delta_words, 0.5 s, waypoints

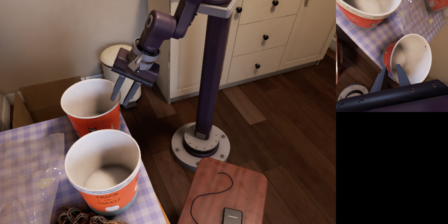R -132 528 588, -45 89 3, -89 -45 6, 26. Camera 666, 0 70 71, 100 -1 0

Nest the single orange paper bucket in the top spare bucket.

R right 0 tipaway 0 close 26
